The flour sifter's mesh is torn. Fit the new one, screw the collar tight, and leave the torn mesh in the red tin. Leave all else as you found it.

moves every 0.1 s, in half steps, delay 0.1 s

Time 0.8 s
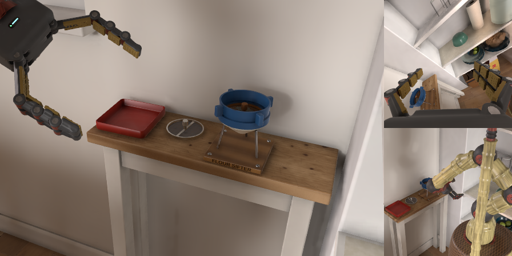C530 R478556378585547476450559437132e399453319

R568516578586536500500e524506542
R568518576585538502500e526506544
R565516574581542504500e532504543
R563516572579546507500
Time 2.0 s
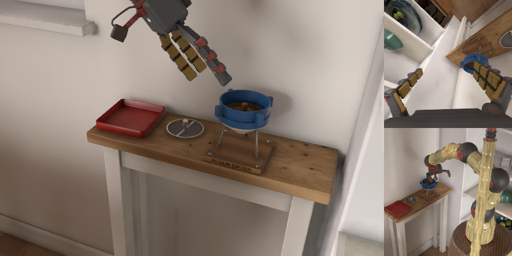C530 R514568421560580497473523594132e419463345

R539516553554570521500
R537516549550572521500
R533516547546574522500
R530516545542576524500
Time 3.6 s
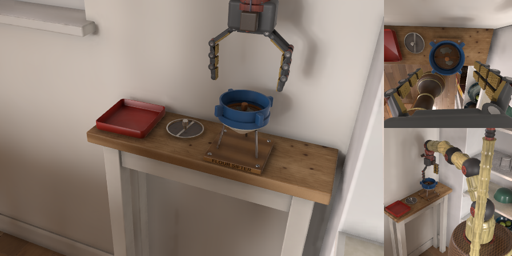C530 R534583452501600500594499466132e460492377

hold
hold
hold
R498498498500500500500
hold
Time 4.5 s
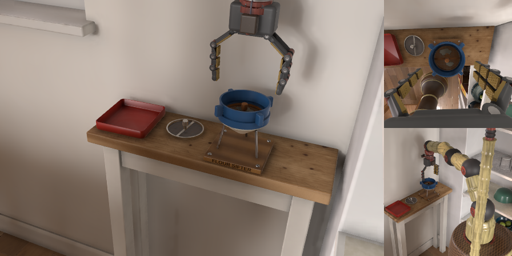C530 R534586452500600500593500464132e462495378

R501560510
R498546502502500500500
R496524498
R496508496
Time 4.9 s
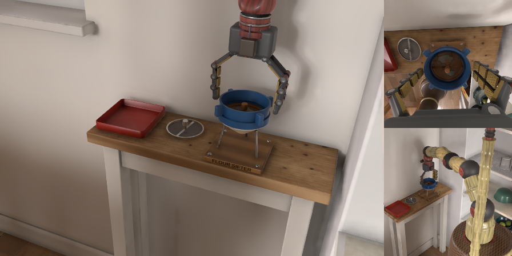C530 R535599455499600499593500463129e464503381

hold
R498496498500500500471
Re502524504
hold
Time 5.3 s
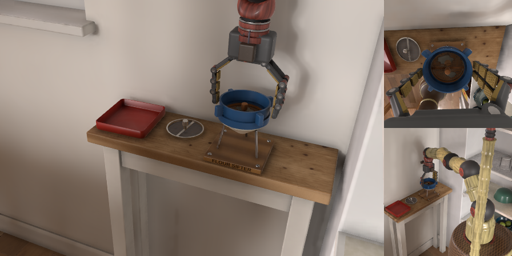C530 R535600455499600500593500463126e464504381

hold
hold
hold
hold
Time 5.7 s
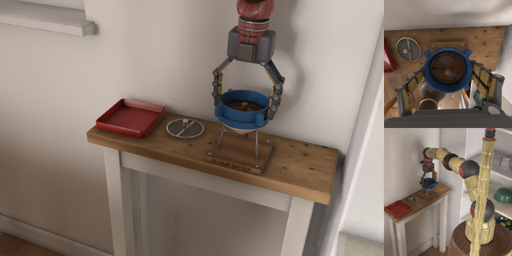C530 R534600455500600500593500463115e464504381

hold
R500498496500478500500
R498498498500452500500
R498498498500424500500
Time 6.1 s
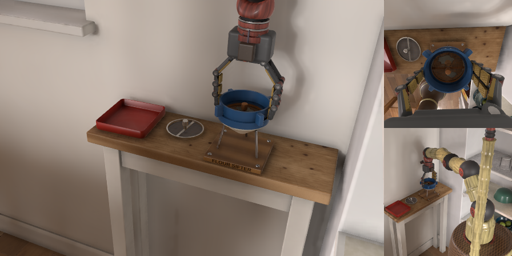C530 R534600455500600500595500468114e464504381

R498496498502406500500
R498496498502394500500
R498496498500392500500
R498496498500392500500
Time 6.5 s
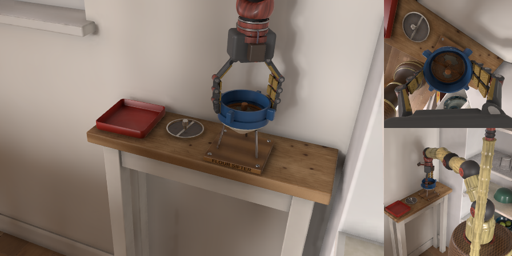C530 R534600455500600500596500528114e464503381

R498496498500394500500
R498496498500394500500
R498496498500392500500
R498496498500392500500
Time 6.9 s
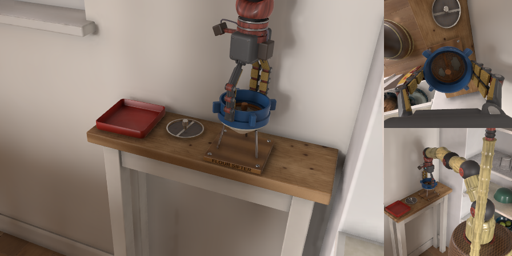C530 R534600455500600500551500586114e464502381

R498496496500392500500
R498496496500392500500
R498496496500394500500
R498496496500394500500
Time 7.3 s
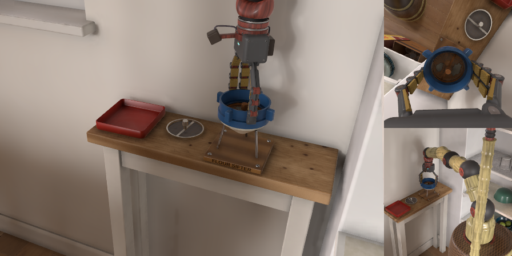C530 R534600455500600500477500597114e464501381

R498496496500394500500
R498496496500392500500
R500496496500394500500
R500496496500394500500
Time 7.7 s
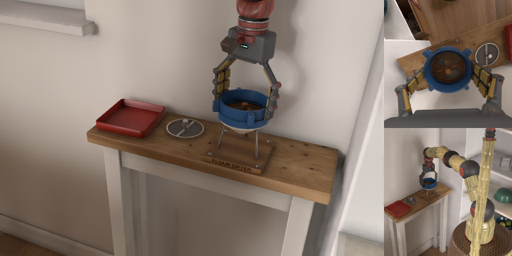C530 R534600455500600500417500555114e464500382

R500496496500394500500
R500496498500392500500
R500496498500394500500
R500496498500394500500
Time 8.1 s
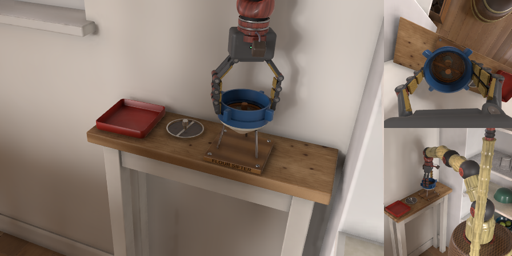C530 R534599455500600500401500483114e465499382

R500496498500394500500
R500496498500392500500
R500496498500392500500
R500496498500394500500
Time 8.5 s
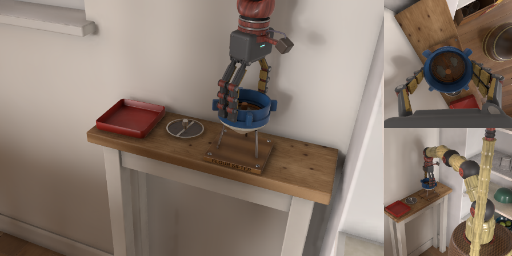C530 R534599455500600500440500420114e465498382

R500496498500394500500
R500496498500394500500
R500496498502396498500
R500496498502412498500
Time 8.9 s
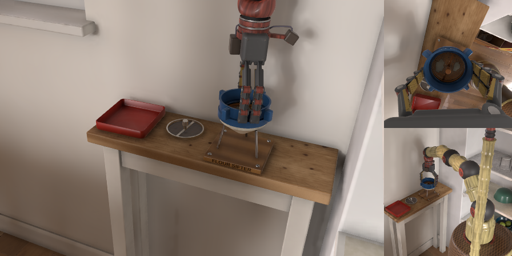C530 R534599455499600500511500401114e465498382

R500496498502434498500
R500496498502464500500
hold
hold
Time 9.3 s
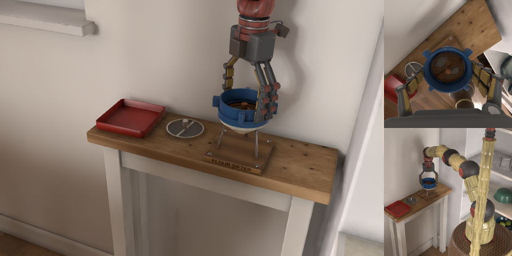C530 R534599455500600500556500417114e465498382

hold
R498496498500500500500
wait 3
R498496498500500500517
hold
hold
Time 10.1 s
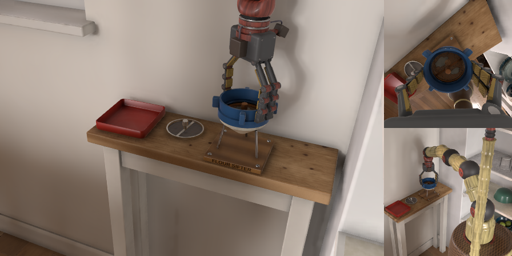C530 R534599455499600499557500418114e465498383

hold
hold
hold
hold
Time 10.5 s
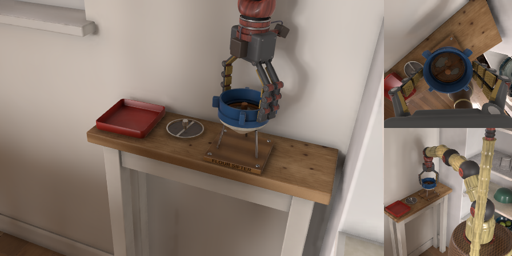C530 R535599455499600499557500418129e465498383

hold
R498490496
R498476498502502500500
R500464498502508498500
R500464498502520498500
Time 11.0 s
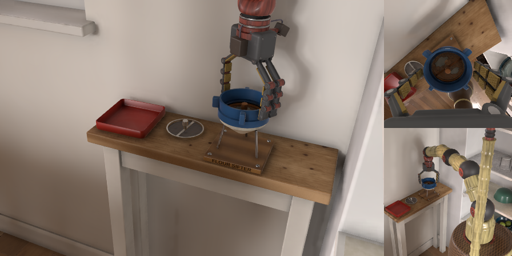C530 R535598455499600500557500418131e465497382

R498474496500544500500
R498488498500578502500
R498494498500602500500
R498498498500612500500
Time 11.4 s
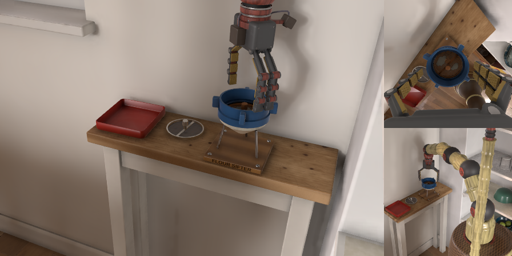C530 R535593455500600500529500404132e465494382

R496496498500614500500
R496496498500614500500
R496496496498614500500
R498496496500614500500
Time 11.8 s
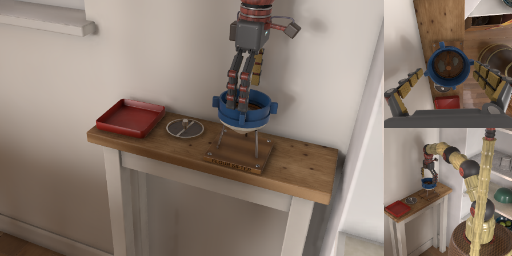C530 R535593455500600500452500412131e465493382

R498496498500614500500
R498496498500614500500
R498494498500614500500
R498496498500614500500
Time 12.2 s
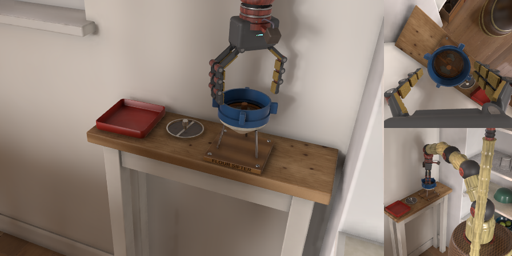C530 R535593455500600500403500474131e465493382

R496494498500614500500
R496496496500614500500
R498494496500614500500
R498494498500614500500
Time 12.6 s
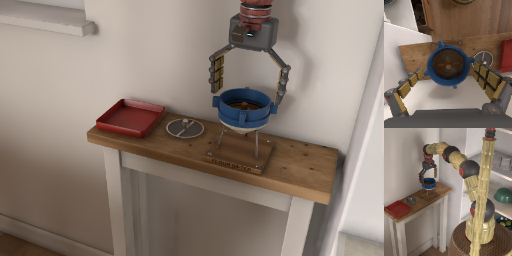C530 R535593455500600500415500552131e465492382

R498496498500614500500
R496496498500614500500
R496496496500614500500
R496494498500614500500
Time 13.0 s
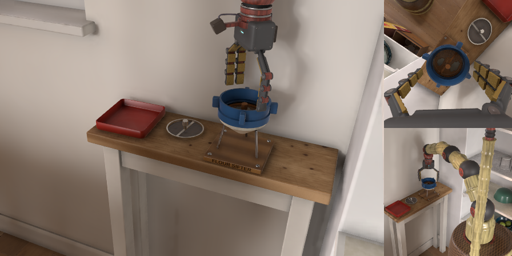C530 R535593455500600500479500598131e465492382

R498496498500614500500
R498496498500614500500
R498500496500602500500
R496508496500576500500
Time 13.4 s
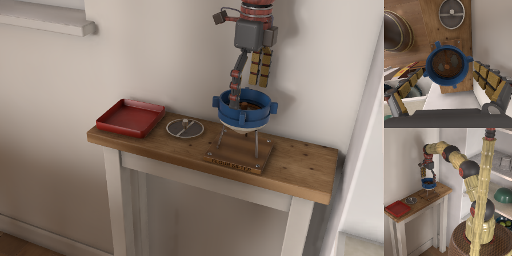C530 R535593455500600500556500583131e465492383

R496516496500546500500
R496524498500520500500
R498524498
R498516498
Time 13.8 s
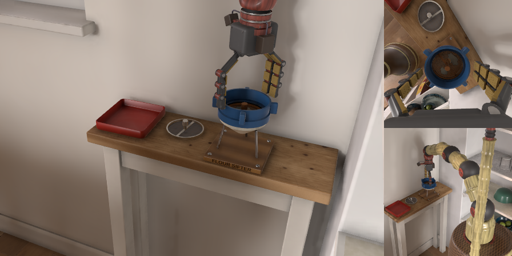C530 R535597455499600500583501555131e466493383

R498504498
hold
hold
R498496498500500498469
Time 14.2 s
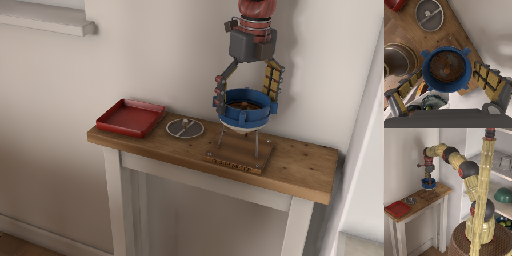C530 R535599455499600500583501556131e466494383

R498496498
hold
hold
hold
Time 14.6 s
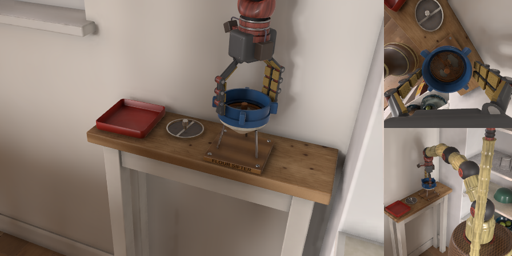C530 R535599455500600500583500556131e466494383

hold
hold
hold
hold
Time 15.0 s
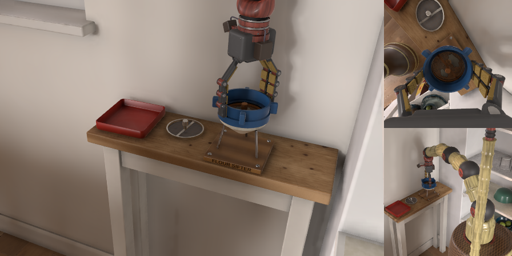C530 R534599455500600500583500556115e466494383

hold
hold
hold
R500498500500478500500
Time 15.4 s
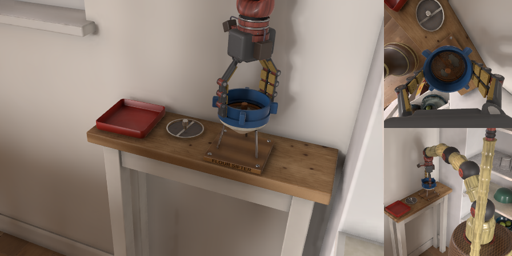C530 R534599455500600500583500556114e466494383

R500496500500452500500
R500496500500424500500
R502496500500406500500
R502496500500396500500
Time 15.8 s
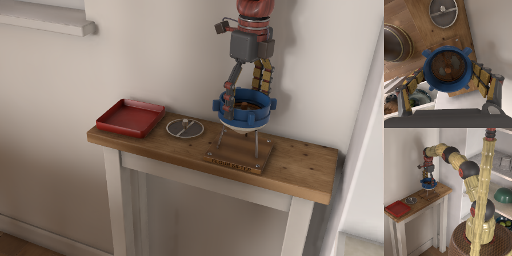C530 R534599455500600500557500582114e466494383

R500494500500394500500
R500494500500394500500
R500494500500394500500
R500494502500394500500
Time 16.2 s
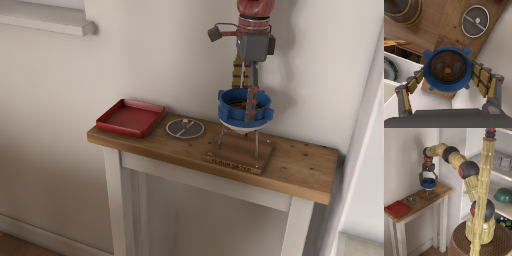C530 R534599455500600500486500599114e466493383

R500494502500394500500
R498494502500394500500
R498494502502392500500
R498494502502392500500
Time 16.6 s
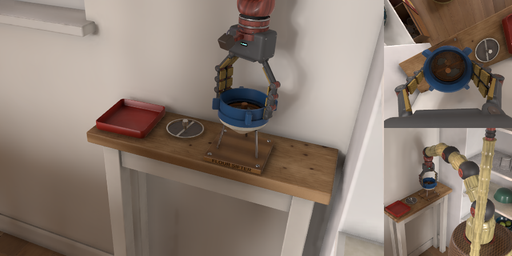C530 R534599455500600499423500564114e466493384

R498494500502394500500
R498494500502394500500
R496494500502394500500
R496494500500394500500
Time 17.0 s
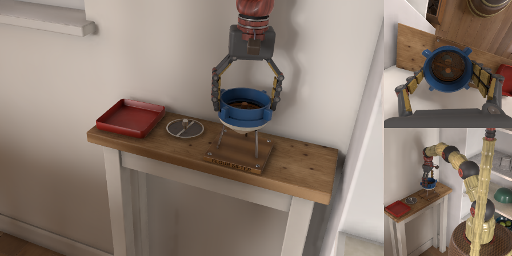C530 R534599455500600500400500494114e466492384

R496494500500394500500
R496494500500394500500
R496494498500394500500
R496494498500392500500
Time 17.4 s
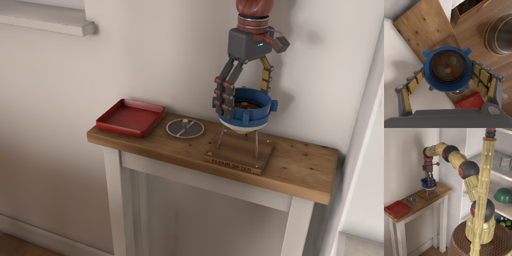C530 R534599455500600500430500429114e466492383

R496494498500396500500
R496494498500414500500
R496492498500436500500
R498488498500464500500
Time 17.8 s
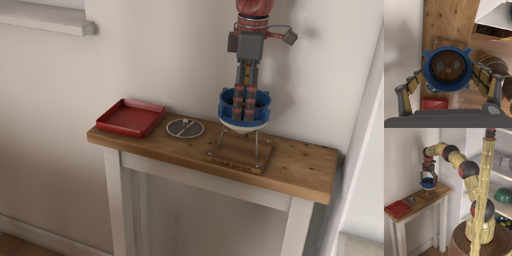C530 R534598455500600500489500401114e466491383

R498484498
hold
Re493552495
hold
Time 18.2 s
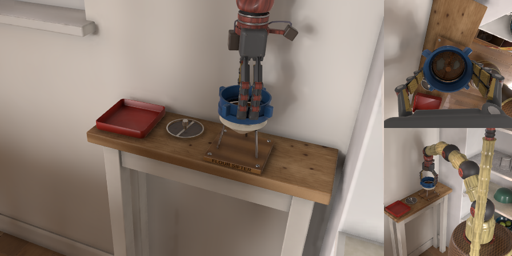C530 R534597455500600500500500400114e466490383

hold
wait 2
R496494496
R496492496
R494490497
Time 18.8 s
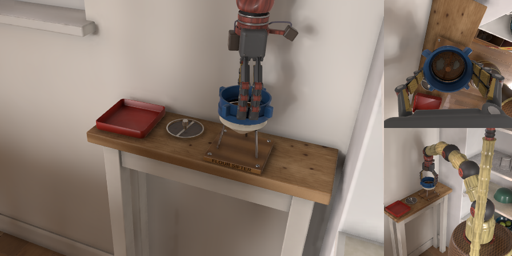C530 R534597455500600500500500400114e466490383

hold
R496494496
hold
hold
R498484498500524500500
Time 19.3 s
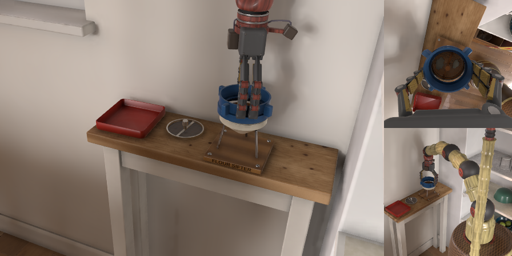C530 R534596455500600500500500400114e465489383

R498474498500550500500
R500462498500576500500
R502460496500592500500
R507460493500602500500
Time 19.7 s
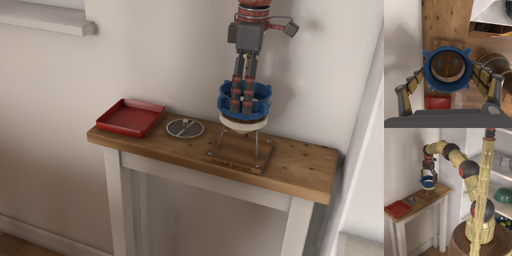C530 R534593455500600500469500405114e465488382

R513466491500606500500
R523474488500606500500
R533480485500606500500
R538488480500606500500
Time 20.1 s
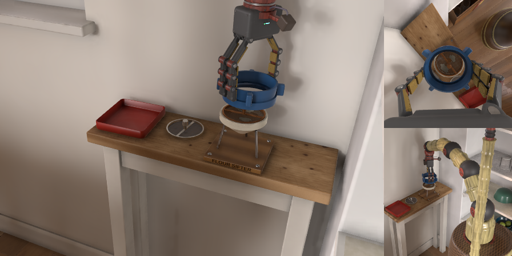C530 R537587454500600500413500450114e466486381

R542494478500606500500
R546494478500604498500
R546496476500604500500
R546496478500606498500
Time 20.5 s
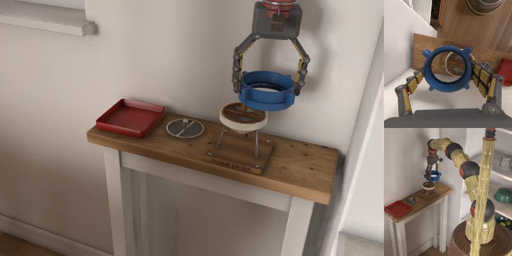C530 R546586450500600500402500522114e471489380

R546498478500606500500
R546502478500606500500
R544508478500606500500
R544518476500606498500
